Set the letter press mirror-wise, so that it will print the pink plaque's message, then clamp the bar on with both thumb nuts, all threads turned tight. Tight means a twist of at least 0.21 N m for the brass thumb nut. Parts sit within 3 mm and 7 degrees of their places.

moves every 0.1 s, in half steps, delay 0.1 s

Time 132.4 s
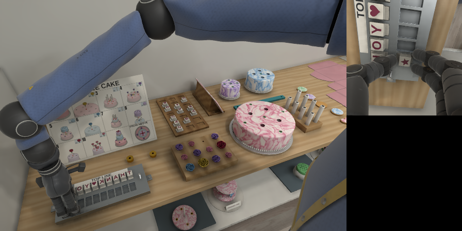C540 R408669343499600498540499408027t500475677i515524678m485525679e489541405

hold
R501494497
R502482499
R508468504500498500500
R521456514500496500500
R541452529500490500500e524464543
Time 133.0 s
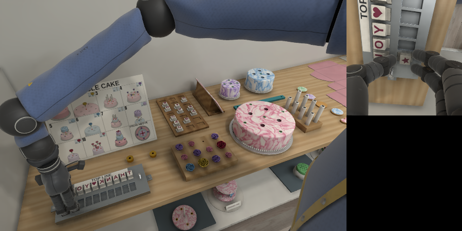C540 R409665343499600498540499408027t500474677i515524678m485524679e490539406

R564464549501478497500e543462560
R584478563501464497500e553466571
R596492574499458498500e565472582
R599496577499456498500e571474584
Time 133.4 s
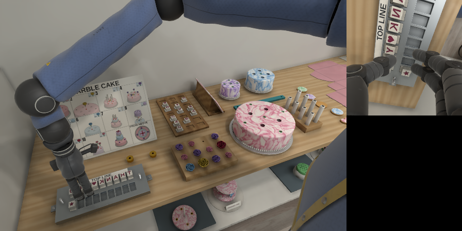C540 R421658353499600499554500416027t500474677i515524678m485524679e499530419

R601498579501454497500e574474579
R601496577502454499500e579476573
R598498575500456500500e585478573
R596498576499456498500e585476567
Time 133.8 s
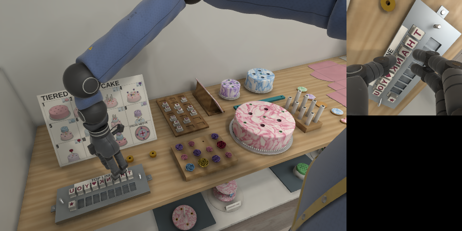C540 R442658370499600500579500438027t500474677i515524678m485524679e515524436

R592496584501454497500
R590500589501456497500
R580496596500456500500
R575498602500454500500e596478551
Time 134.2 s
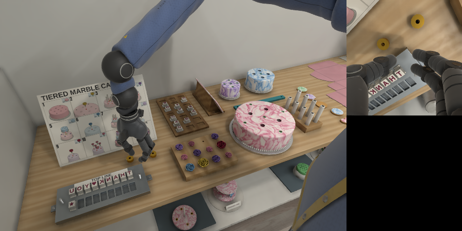C540 R462658388500600500594500467027t500474677i515524678m485524679e534519450

R568496604502456499500
R563496604502456499500
R564496605502454499500e594484537
R564498605502454499500e592482531
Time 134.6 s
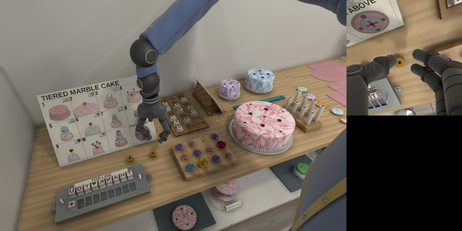C540 R477658411499600500600501499027t500474677i515524678m485524679e555514460

R561498604502456499500e601512532
R560498600500460500500e621550536
R557506591500468500500e604548527
R547514575502480499500
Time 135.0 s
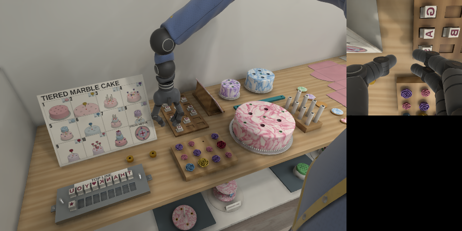C540 R490658434499600500595501531027t500474677i515524678m485524679e578516467

R528520548502490499500
R515526527502496499500e523530505
R506518511
R503506501
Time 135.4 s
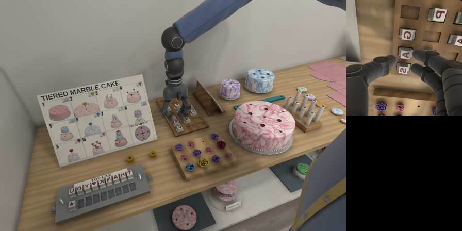C540 R497663446500600499591500541027t500474677i515524678m485524679e588521470

R501496497
hold
hold
hold
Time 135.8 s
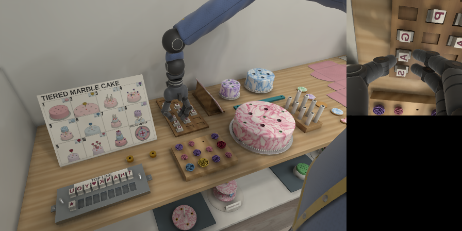C540 R498664447500600500591500541027t500474677i515524678m485524679e589522470

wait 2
R499496496
hold
R499496496
hold
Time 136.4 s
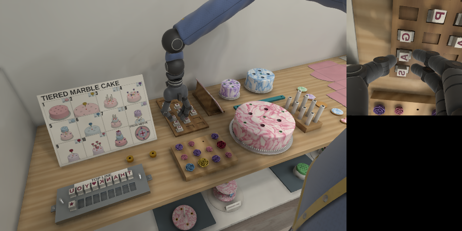C540 R497664447500600500591500540027t500474677i515524678m485524679e589522470

hold
R501506496
R501516496
R501520496
R501518496
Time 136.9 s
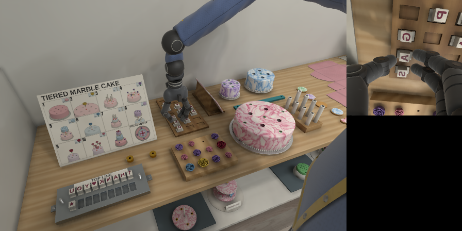C540 R497665446500600500591500540027t500474677i515524678m485524679e588523470

R501514497
R501508497
hold
hold
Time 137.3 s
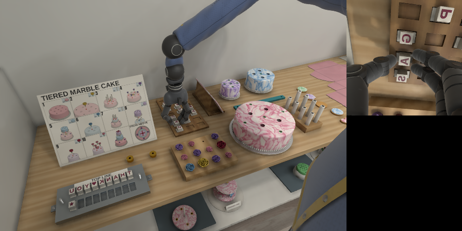C540 R497669446500600500591500540027t500474677i515524678m485524679e587525469

hold
R499498498t500506499i500496500m500494499
hold
R499498498t500506500i500496501m500494500
Rt500499500i500496500m500500501
